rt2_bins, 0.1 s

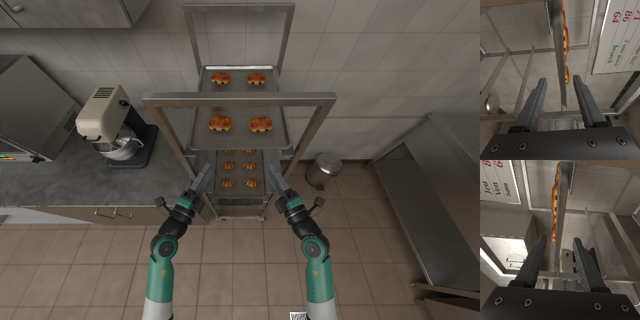R 508 -102 1312, 92 40 -1, -1 1 -100, 44. L 507 104 1310, 92 -40 0, 0 1 100, 44. Base. Head 0 60. Camera 266 0 1800, 50 0 -87, 0 -100 0

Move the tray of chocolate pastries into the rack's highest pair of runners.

0 128 128 128 128 128 128 115 128 128 128 128 128 128 115 128 128 128 128 128
